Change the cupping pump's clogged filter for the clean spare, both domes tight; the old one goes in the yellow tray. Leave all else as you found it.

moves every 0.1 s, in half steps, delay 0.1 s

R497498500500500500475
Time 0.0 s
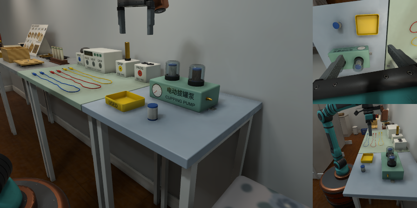C521 R485507431500600500419500558110

R510500500500514500500
R532504500500536500500
R554508500500564500500
R571512498500586500500
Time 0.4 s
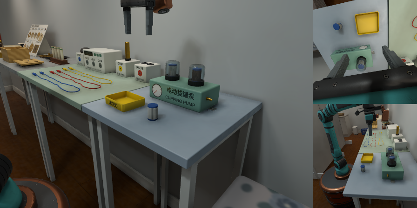C521 R488507431500600500426500568085

R575514497500602500500
R571512498498610499500
R562510498498612499500
R555508499499612497500
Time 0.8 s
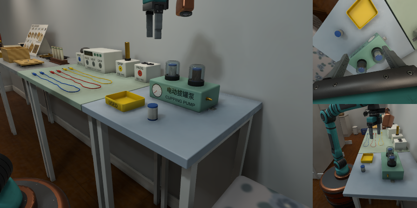C521 R501510431499600500478500598085

R551508497500612498500
R550508499500612498500
R547508499500612500500
R547506499500612500500
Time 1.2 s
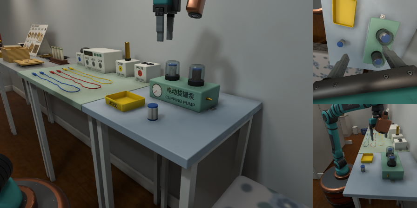C521 R511512430500600500544500590085

R546506499500612500500
R546506498500612500500
R548510499500612500500
R549510499500612500500
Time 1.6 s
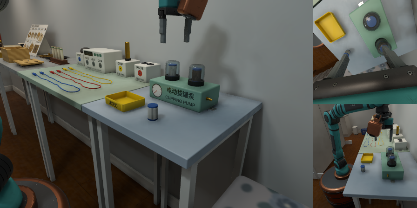C521 R519513430500600500590500543085

R554514499500612500500
R557518499500612500500
R560528499500610500500
R563538499500608500500
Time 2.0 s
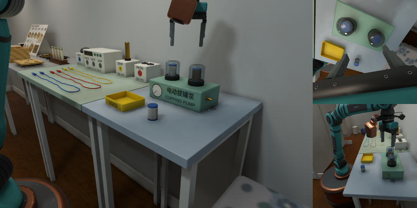C521 R529516430500600500597500477085

R552544498500592500500
R535544498500572500500
R516532498500546500500
R502516499
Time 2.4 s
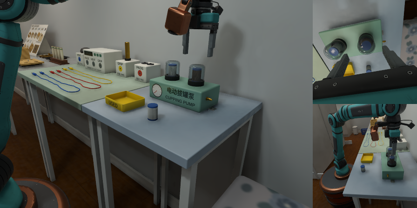C521 R538524430500600500573500431085

R499506499500508500500
hold
hold
hold
R497496500
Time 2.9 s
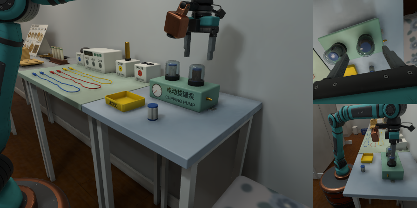C521 R538526430500600500568500427085

hold
R494494500
R494494500
hold
R496494499
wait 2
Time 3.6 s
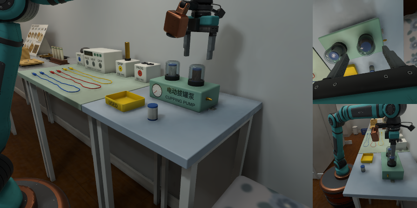C521 R538525430500600500568500427085

hold
R499518499500500500487
R501538496
R501560496
R500566497
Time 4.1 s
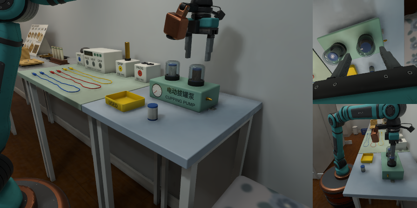C521 R538528430499600500568501427072

R499560499
R496546499
R496528499
R497516500499500499474
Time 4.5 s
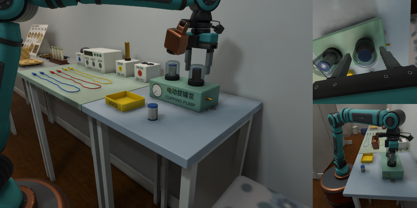C521 R538539430499600500568501427072

hold
hold
hold
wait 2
R497498500500478500500
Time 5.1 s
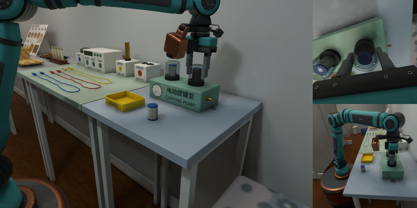C521 R538541429500600500568500427057

R497498500500452500500
R497498500501416499500
R497498500502388499500
R497498499500370500500
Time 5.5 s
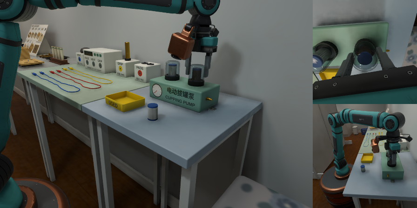C521 R538541429500600500587500451057

R497498499500364500500
R498498500502364500500
R496498500502366500500
R496498499502366500500
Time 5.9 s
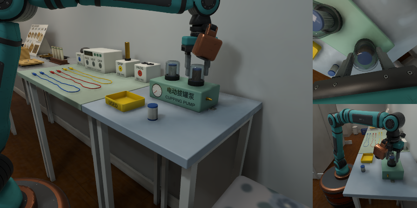C521 R538541429500600500596500529057

R497498501502366501500
R497498501502364501500
R497498500501364501500
R497498499501364502500
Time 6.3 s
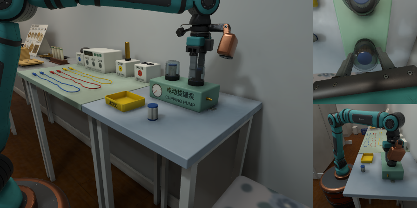C521 R538541429500600500545500589057

R496498500501366502500
R496498501500366500500
R496498500500364500500
R496498499500364502500
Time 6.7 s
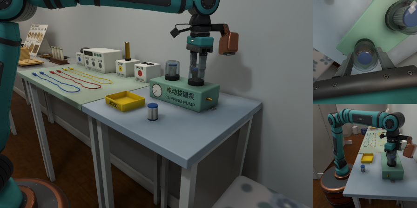C521 R538541429500600500466500594057

R496498500499364502500
R497498500500364500500
R497498500500364500500
R497498499498366501500
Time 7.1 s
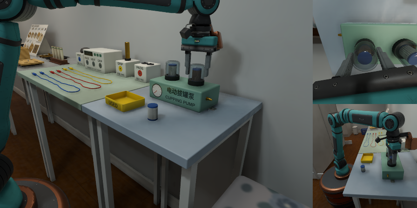C521 R538541429500600500408500540057

R497498499500366500500
R496498500500366500500
R496498500500364500500
R496498499500364500500
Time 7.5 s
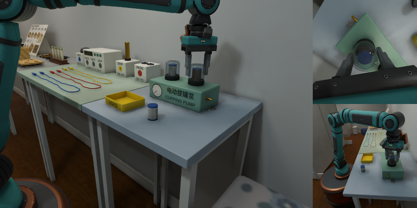C521 R538541429500600500408500461057

R497498501500370500500
R497498500500394500500
R497498500500426500511
R497498499500458500500
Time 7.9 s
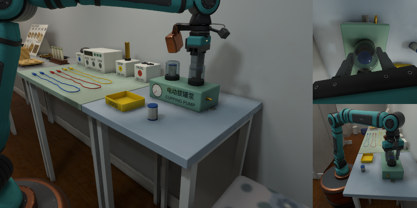C521 R538540429500600500456500410058

hold
hold
hold
hold
R497498499500538500500
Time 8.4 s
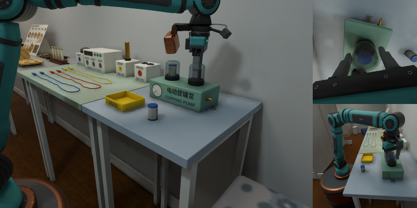C521 R538541429500600500468500405068

R497498499500578500500
R497498499500614500500
R496496500499630498500
R496496501499636498500
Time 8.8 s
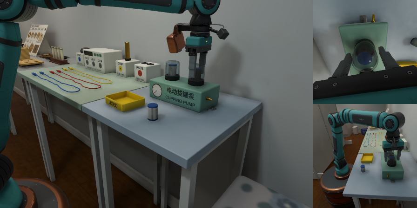C521 R538541429500600500436500423068

R497496500500638500500
R498496499500638500500
R498498499500638500500
R496496500500638500500
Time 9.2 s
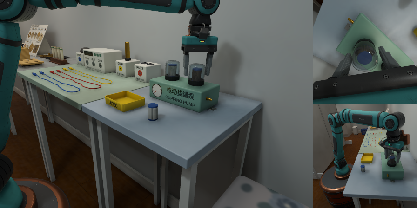C521 R538541429500600500400500494068

R496496501500638498500
R497496499499638498500
R497496499499638498500
R497498500500638500500
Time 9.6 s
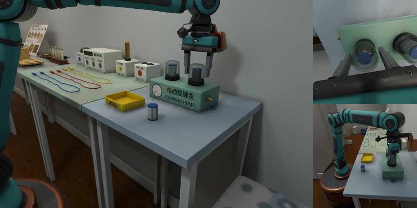C521 R538541430500600500428500570068

R497498501500638500500
R498498499500638500500
R498496500500638500500
R498496500500638500500
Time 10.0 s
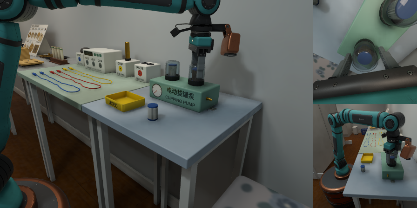C521 R538541430499600500503500600068

R496496499500634498500
R497496499497624499500
R497496500498606501500
R497498500500572500500
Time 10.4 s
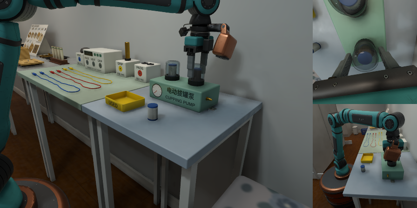C521 R538541429500600500574500568068

hold
hold
R498496499500502500478
hold
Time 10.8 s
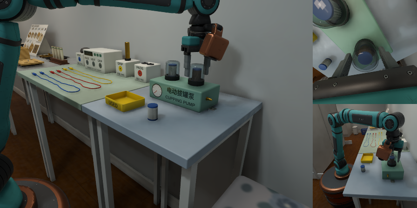C521 R538541429500600500591500541068

hold
hold
R498496499500494500500
R498496499500468500500
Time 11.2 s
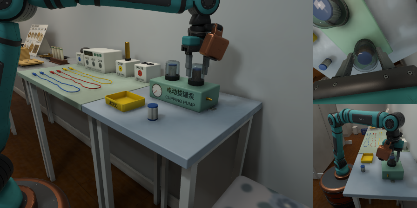C521 R538541430500600500591500541057

R498496499500436500500
R498496499500404500500
R497496501500384500500
R497496500500374500500
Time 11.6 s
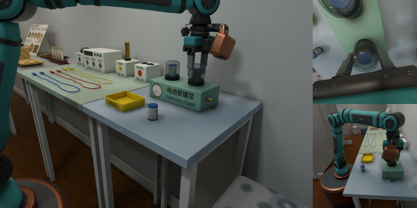C521 R538541430500600500568500573057

R497496500500370500500
R497496499500370500500
R498496499500370500500
R498496500500370500500
